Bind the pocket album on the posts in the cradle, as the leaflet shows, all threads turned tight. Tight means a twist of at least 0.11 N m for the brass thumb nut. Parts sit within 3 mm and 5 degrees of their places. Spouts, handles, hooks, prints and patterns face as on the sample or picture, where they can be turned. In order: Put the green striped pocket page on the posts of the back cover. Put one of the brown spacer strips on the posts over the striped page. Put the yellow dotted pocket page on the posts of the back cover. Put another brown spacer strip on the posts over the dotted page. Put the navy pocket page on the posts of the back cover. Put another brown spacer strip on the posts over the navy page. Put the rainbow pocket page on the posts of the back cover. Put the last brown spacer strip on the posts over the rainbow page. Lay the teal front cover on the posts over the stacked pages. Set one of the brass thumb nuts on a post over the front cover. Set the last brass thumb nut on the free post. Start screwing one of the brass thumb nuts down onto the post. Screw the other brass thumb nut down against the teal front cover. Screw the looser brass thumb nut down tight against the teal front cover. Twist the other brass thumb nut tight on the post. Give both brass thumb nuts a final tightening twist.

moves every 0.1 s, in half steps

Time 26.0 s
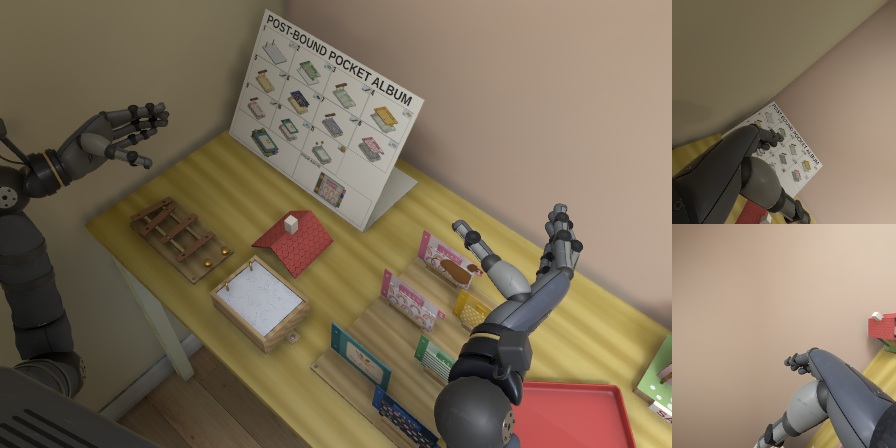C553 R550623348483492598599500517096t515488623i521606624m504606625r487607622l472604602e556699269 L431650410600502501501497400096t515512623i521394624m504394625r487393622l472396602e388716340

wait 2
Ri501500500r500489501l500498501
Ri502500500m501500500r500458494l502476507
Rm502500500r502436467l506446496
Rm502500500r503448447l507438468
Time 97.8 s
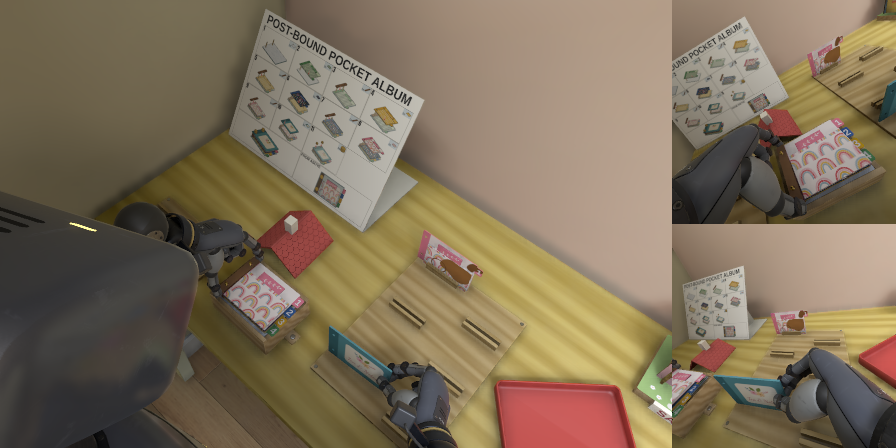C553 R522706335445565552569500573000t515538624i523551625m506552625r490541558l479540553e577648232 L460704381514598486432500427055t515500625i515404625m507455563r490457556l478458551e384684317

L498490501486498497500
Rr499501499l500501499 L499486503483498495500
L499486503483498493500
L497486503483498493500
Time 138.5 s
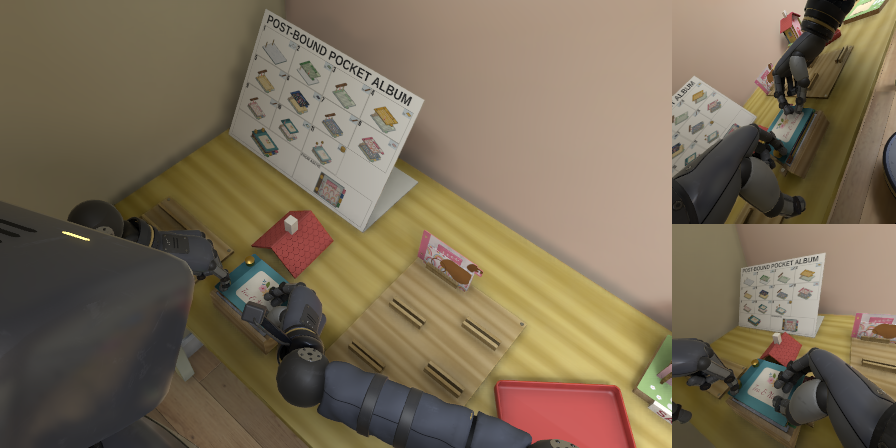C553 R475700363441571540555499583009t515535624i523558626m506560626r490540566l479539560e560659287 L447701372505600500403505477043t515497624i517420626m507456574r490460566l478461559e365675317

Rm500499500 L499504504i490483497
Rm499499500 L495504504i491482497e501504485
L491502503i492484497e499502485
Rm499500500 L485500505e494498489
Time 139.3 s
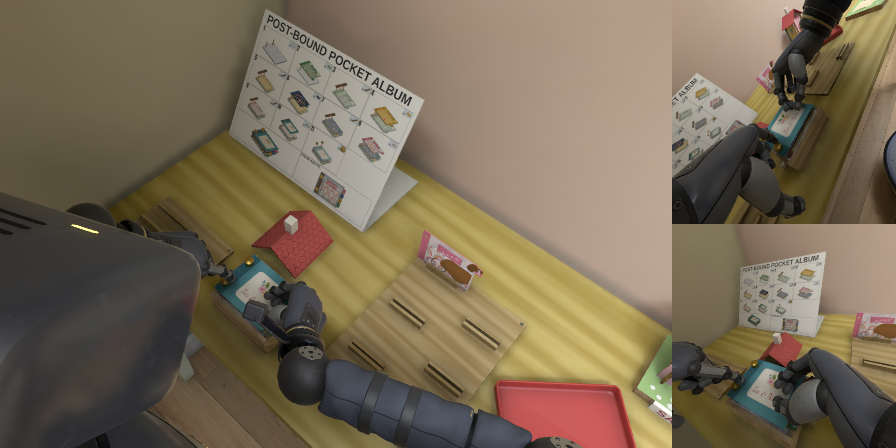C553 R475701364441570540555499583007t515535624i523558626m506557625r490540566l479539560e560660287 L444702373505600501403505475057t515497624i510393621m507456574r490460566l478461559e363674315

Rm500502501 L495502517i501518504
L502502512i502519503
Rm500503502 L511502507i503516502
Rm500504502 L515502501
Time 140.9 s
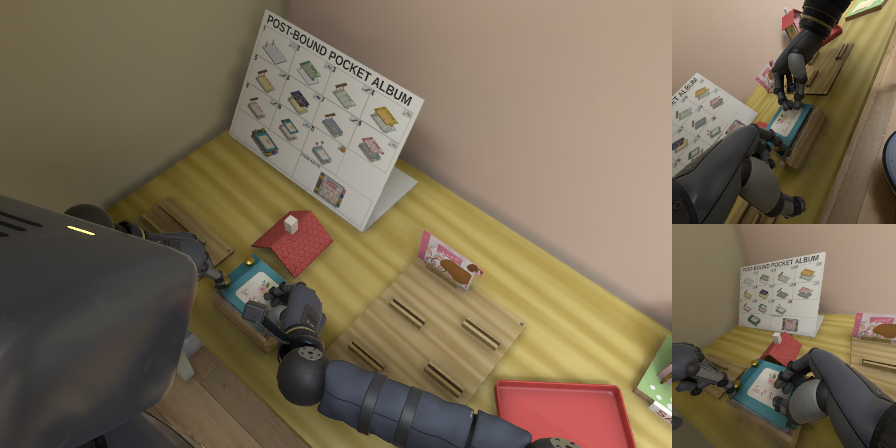C553 R475700364441571540555499583008t515535624i523558626m506559625r490540566l479539560e560660287 L444702372505600501403505475048t515497624i519412626m507456574r490460566l478461559e363674315

L498500524i497500500
L504502524i495497500
L511502519i495493499
L517504513i495489499
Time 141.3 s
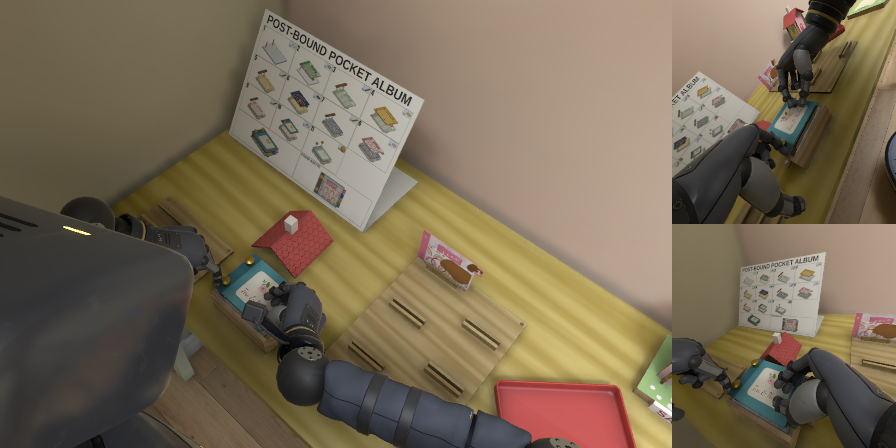C553 R475700364441571540555499583008t515535624i523558626m506559626r490540566l479539560e560659287 L443701375505600501403505475044t515497624i517421626m507456574r490460566l478461559e363674317

Rm500503502 L521504505i495485498
L522504496i495481498
L521504488i497479498
R504510499 L518504479i499478497
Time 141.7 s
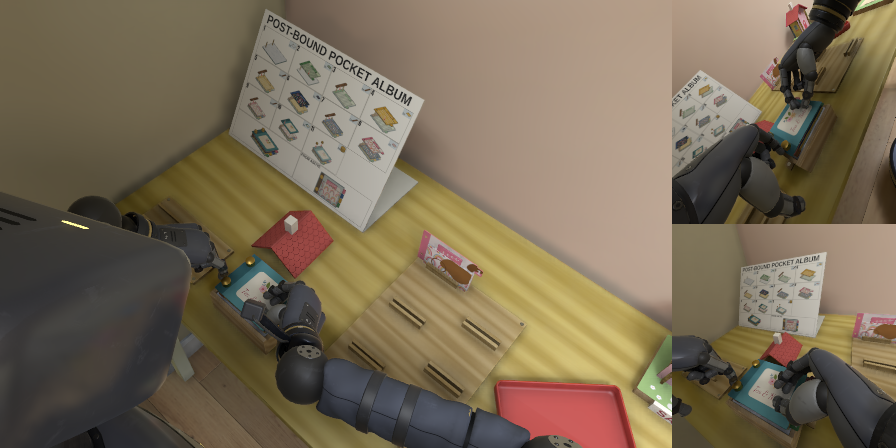C553 R475700364441571540555499583008t515535624i523558626m506559626r490540566l479539560e560659287 L445702376504600502404505473045t515497624i513418626m507456574r490460566l478461559e365675318

L512502474i501484497e505506483
L498498484i503499500
R502508499497500499500 L488500490i503507502
Rm499502501 Li502510502
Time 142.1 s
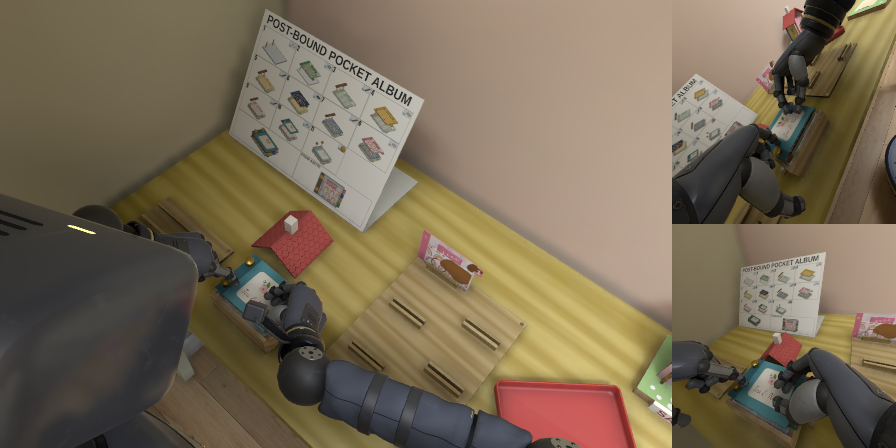C553 R475700364441570540555499583009t515535624i523558626m507559626r490540566l479539560e560659287 L447702372505600501404505474054t515497624i513399623m507456574r490460566l478461559e365675315

Li501509502
R502510499m499502500 Li500509502
Li500510502
L496502501i500510501
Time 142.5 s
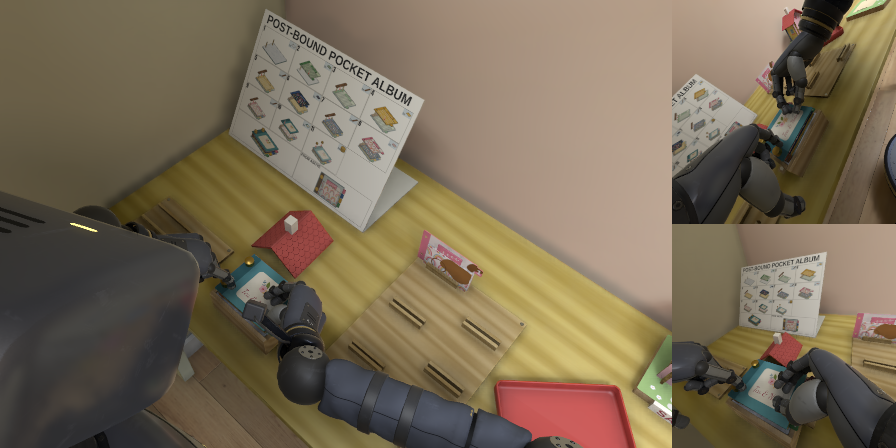C553 R475700364441571539555499584009t515535624i523558626m506559625r490540566l479539560e560659287 L446702371505600501403505474052t515497624i516404625m507456574r490460566l478461559e365675315

L491502503i499510501
L485502505i499510500
Rm500501501 L483500511i498508500
L485500516
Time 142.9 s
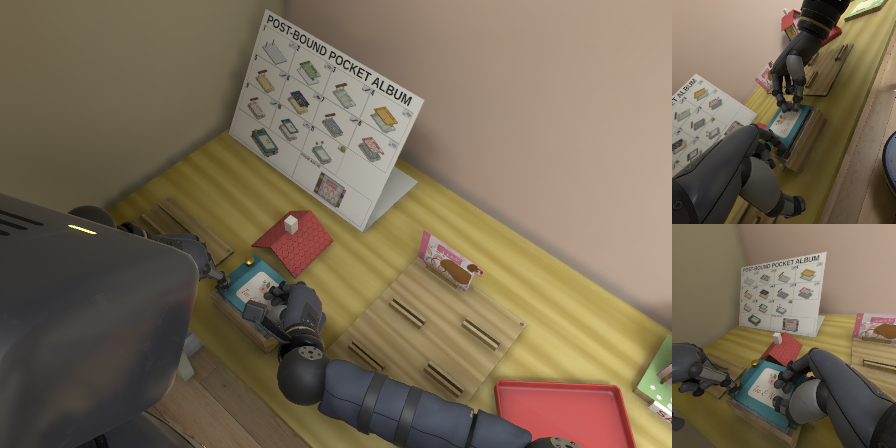C553 R475700364441571539555499584009t515535624i523558626m506560625r490540566l479539560e560659287 L444702371505600501403505475048t515497624i517412626m507456574r490460566l478461559e363674314

L491500522i497504500
L499502526i496501500
Rm499500501 L507502519i497497500
L513502512i498493500
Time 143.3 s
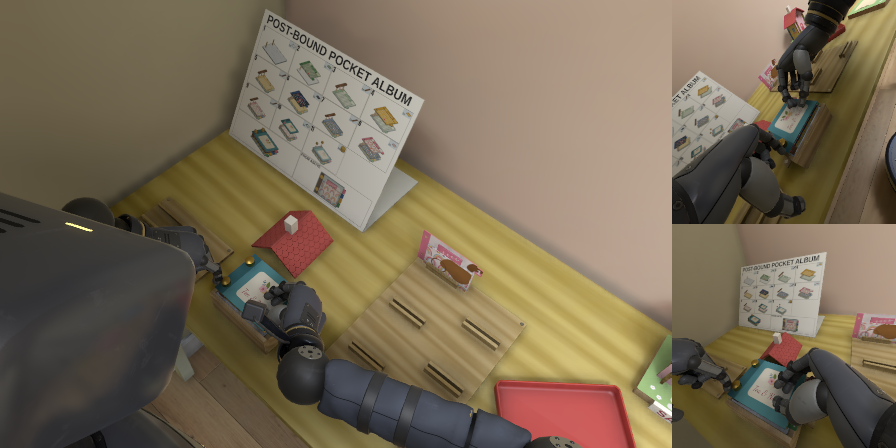C553 R475701364441571539555499583008t515535624i523558626m506559625r490540566l479539560e560659287 L443702375505600501403505474044t515497624i515419626m507456574r490460566l478461559e363674317

L517504507i498491500
L520504501i499488499
L519504493i501486499
L518502485i501485498
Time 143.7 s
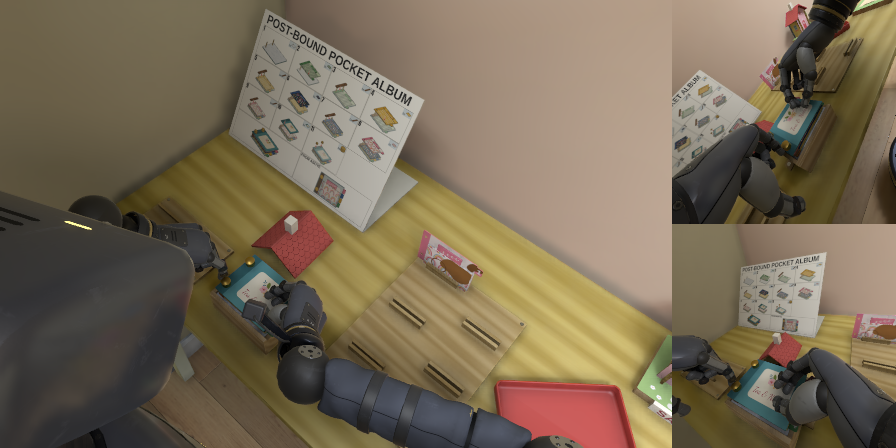C553 R475701364442571539555499583008t515535624i523558626m506558625r490540566l479539560e560659287 L445702376504600502404505473045t515497624i513419626m507456574r490460566l478461559e365675318

Rm500502502 L513502478i502482498
L511502473i502480498
R502508495 L510502469i503479498
Rm501504503e501498504 L507500468i504480498
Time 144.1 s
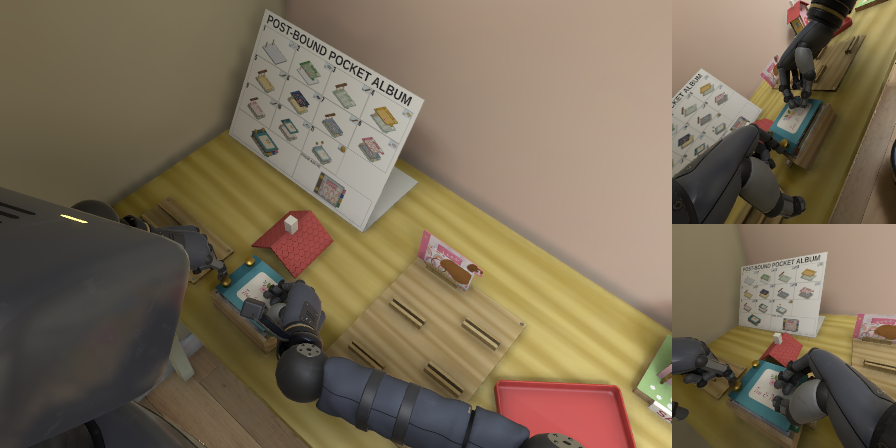C553 R475701364442571539555499584007t515535624i523558626m506556624r490540566l479539560e560659287 L444702375504600503404504471047t515497624i512414625m507456574r490460566l478461559e365675316

R504508494 L504500471i505480497
L504500475i507482497
Rm500505503 L503502486
Rm500505503 L504502492i509489498
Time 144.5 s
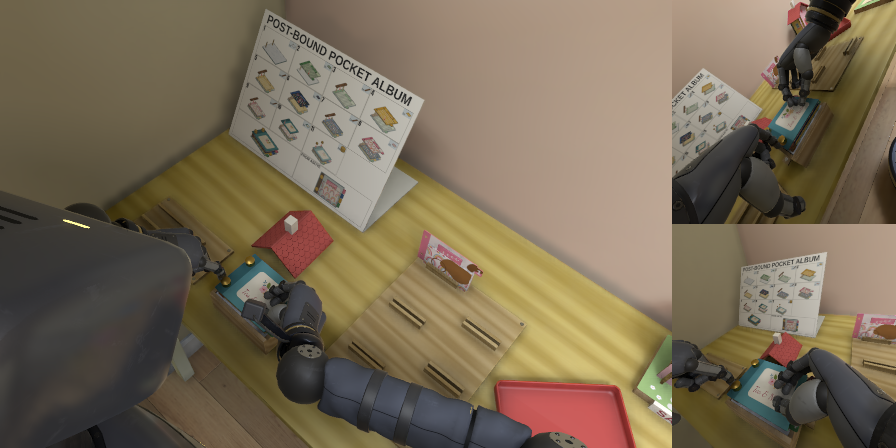C553 R475701364442571539555499584007t515535624i523558626m507557625r490540566l479539560e561659288 L442702374504600502405505471052t515497624i511403624m507456574r490460566l478461559e363674314

Rm500506503 L506500500i510492499
L510500505i510494500
Rm499506503 L517500505i509496500
L520500503i507497500
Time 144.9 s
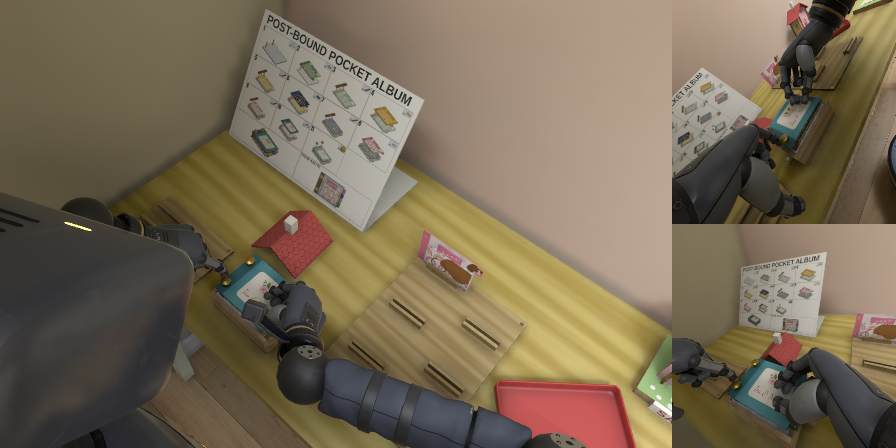C553 R475700364441571539555499584008t515535624i523558626m507558625r490540566l479539560e561659288 L442702376504600502404505472053t515497624i516401624m507456574r490460566l478461559e363674317

L523500498i505501501
R504510499 L518502496i504506502
L512502493i497508501
L509502490i495508501e509506490
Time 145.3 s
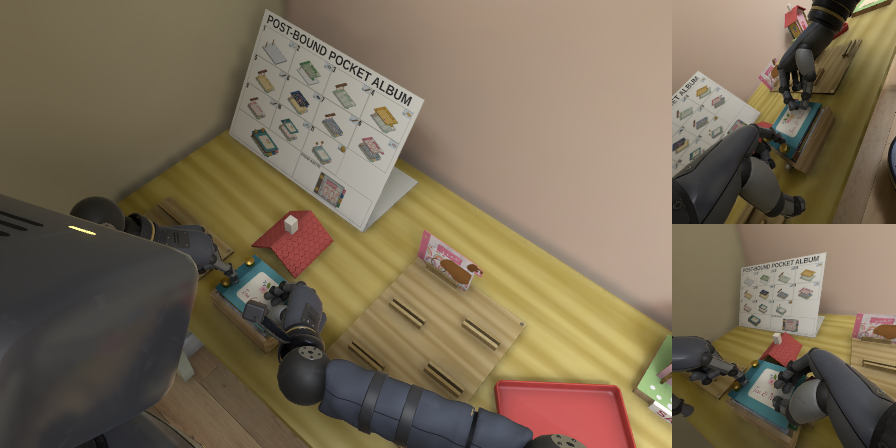C553 R475700364441571539555499584009t515535624i523558626m506559626r490540566l479539560e560659288 L446702375504600501404505474053t515497624i522401625m507456574r490460566l478461559e365675318

Rm500504501 L506502487i494506500
R502510499 L503500484i496505500
L504498488i497505500
L508494493i498505500
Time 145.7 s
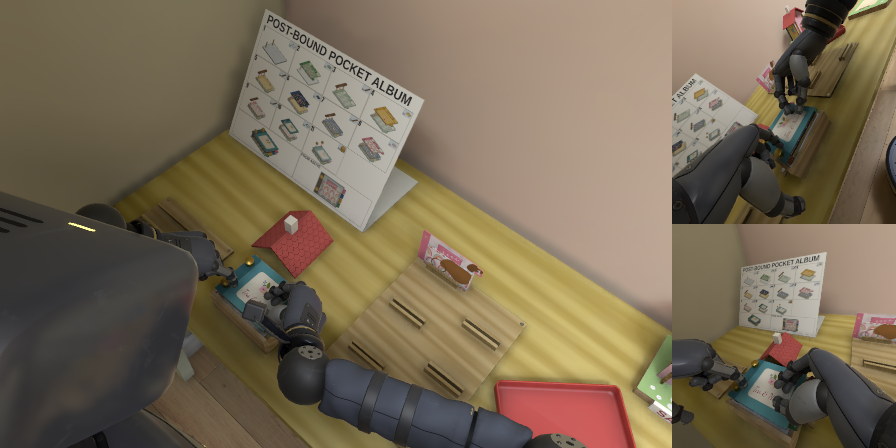C553 R475700364441571539555499584009t515535624i523558626m506559625r490540566l479539560e560659288 L448702372504600501404505474050t515497624i515407625m507456574r490460566l478461559e366676316

Rm499503502 L510486498i498505501
L510482503
L515484518i501500500
Rm500502501 L522492532i501498500
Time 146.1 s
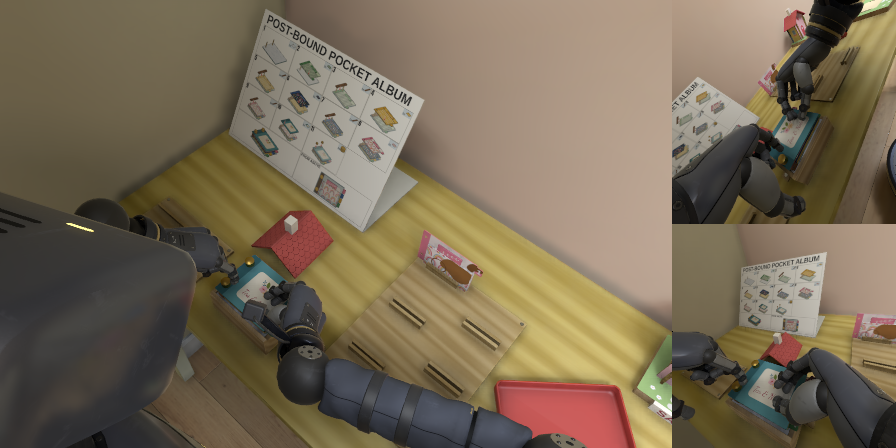C553 R475700364441571539555499584009t515535624i523558626m506559626r490540566l479539560e560659288 L450699373504600501404505474048t515497624i514411626m507456574r490460566l478461559e368676319

Rm500502501 L528496541
L528498543
L528500541
L528502537
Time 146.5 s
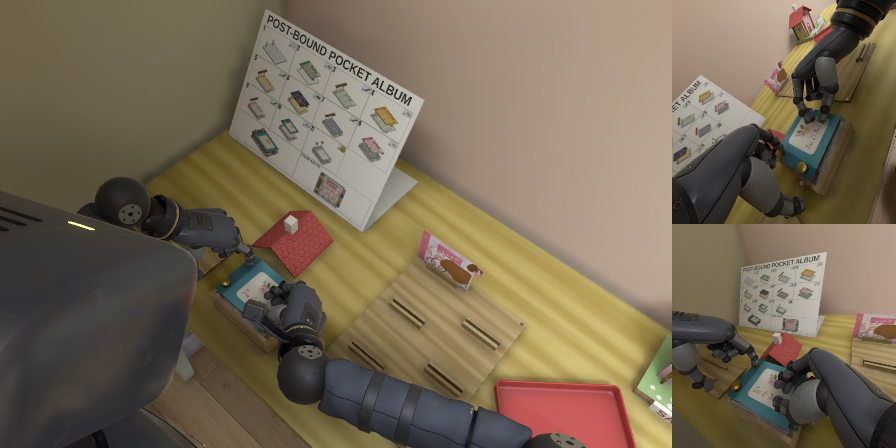C553 R475700364441571539555499584008t515535624i523558626m506559625r490540566l479539560e560659288 L456698382504600501404504474049t515497624i515409626m507456574r490460566l478461559e374677328

L523506523
Rm500502502 L517506511
L508504504
hold
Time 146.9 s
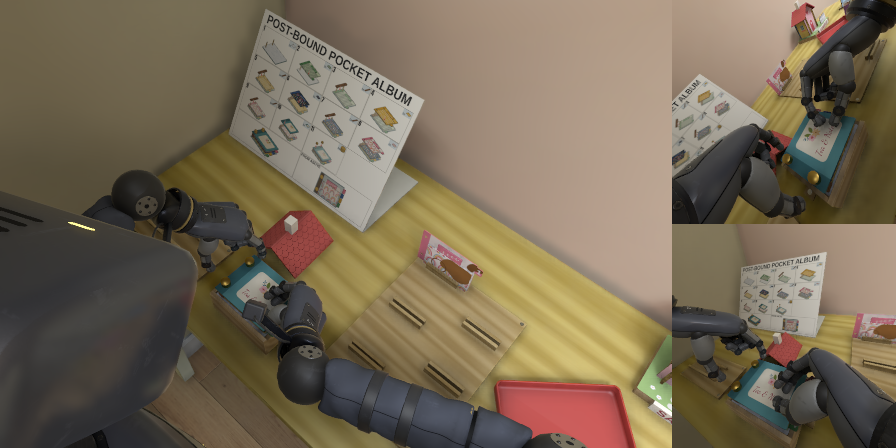C553 R475700364441571539555499584008t515535624i523558626m506559626r490540566l479539560e560659288 L460699385504600501404505474049t515497624i515409626m507456574r490460566l478461559e378678331

hold
hold
Rm499502501
L500504500
L497508499
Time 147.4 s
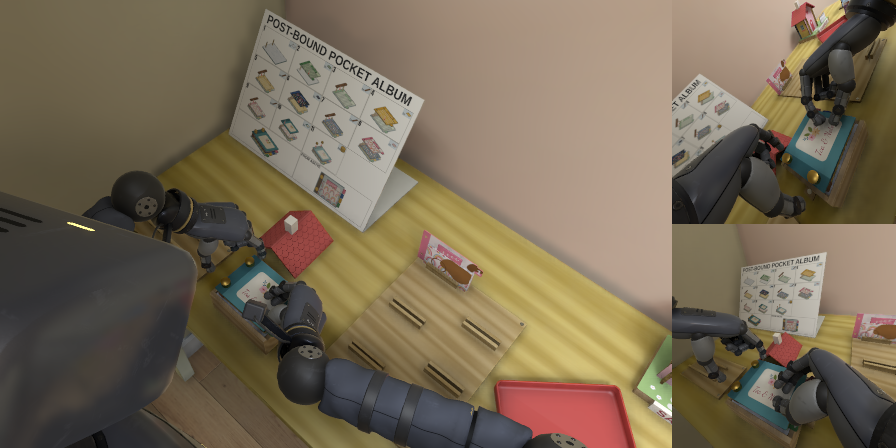C553 R475700364441571539555499584008t515535624i523558626m506559626r490540566l479539560e560659288 L459700385505600501404505474049t515497624i515409626m507456574r490460566l478461559e378678331

L497510499
L497510499e501506491
Rm500501501 L493510498e498504488
L489506498
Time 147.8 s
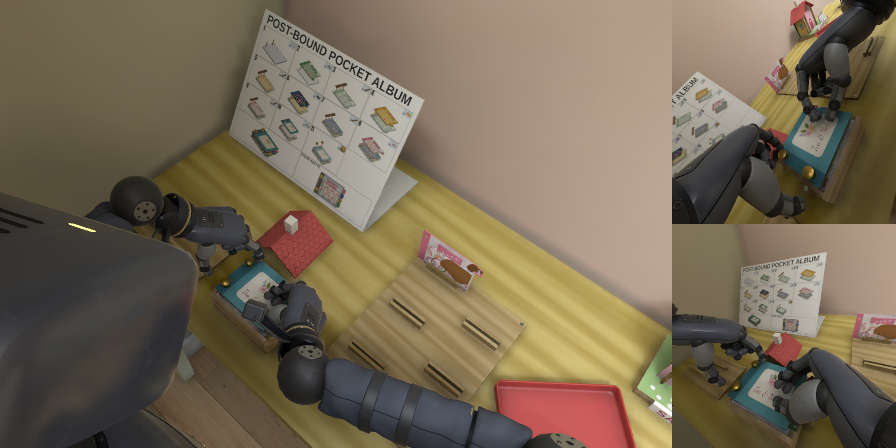C553 R475700364441571539555499584008t515535624i523558626m506559625r490540566l479539560e560659288 L458702385505600501404505474049t515497624i515409626m507456574r490460566l478461559e378678329

L487502494
L491500488
L493500486i501502500
L489502487i501504500
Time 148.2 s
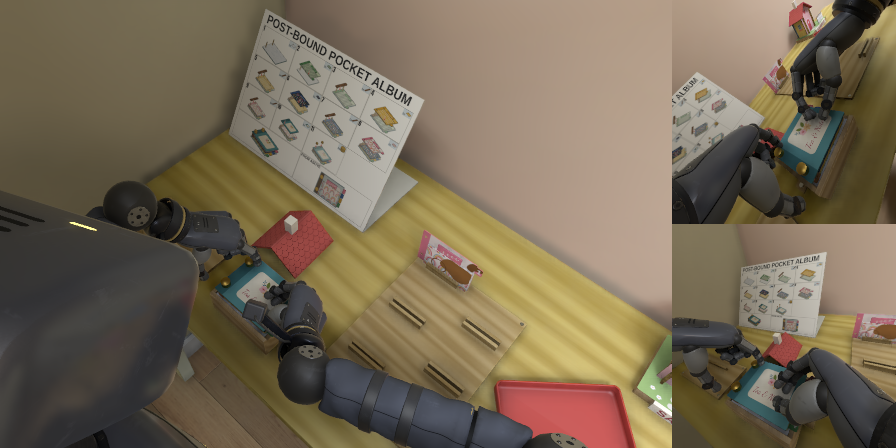C553 R475700364441571539555499584008t515535624i523558626m506558625r490540566l479539560e560659288 L457702382505600501404505474051t515497624i515405625m507456574r490460566l478461559e375678327

L485502493i501505500
L483500500i500506501
L483500506i500508501
L483500512i498509501
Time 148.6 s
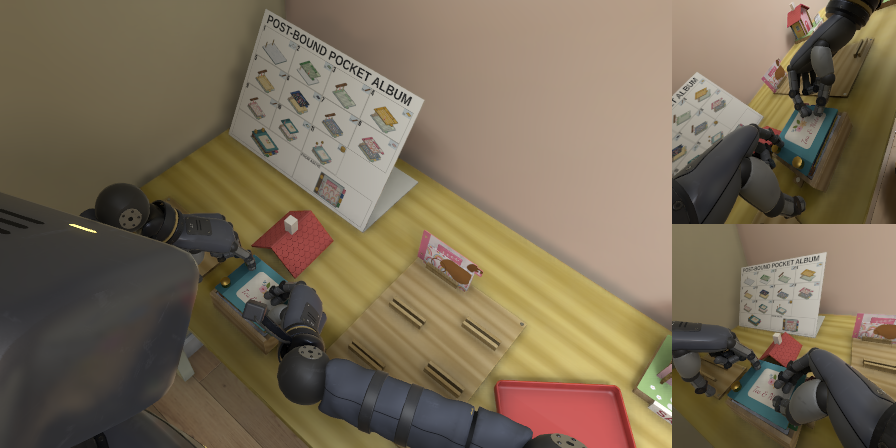C553 R475700364441571539555499584008t515535624i523558626m507559626r490540566l479539560e560659288 L454702381505600501403505475051t515497624i518406625m507456574r490460566l478461559e373677326

L488500519
Rm499500500 L494500524i497505500
L501500525i495503500
L509500524i495498499
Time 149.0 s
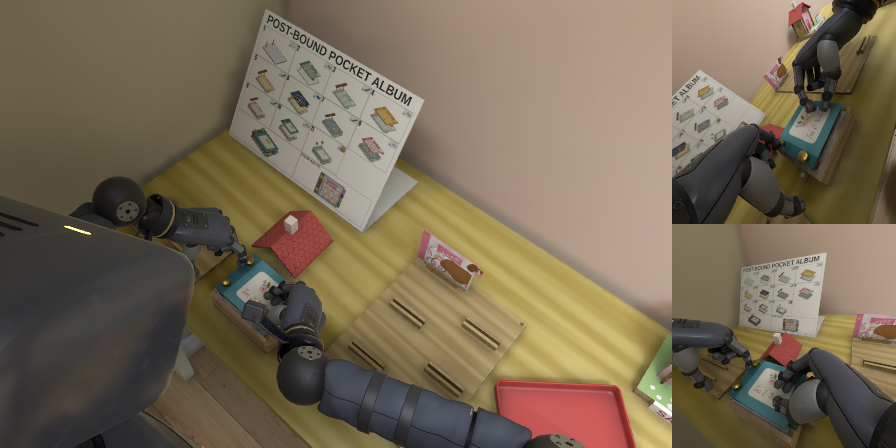C553 R475700364441571540555499584009t515535624i523558626m506560626r490540566l479539560e560659288 L453702385505600501403505475044t515497624i516419626m507456574r490460566l478461559e373676327

L516502514i496493499
Rm500499500 L518502504i497490499
L520502497i498486499
L520502491i500484499
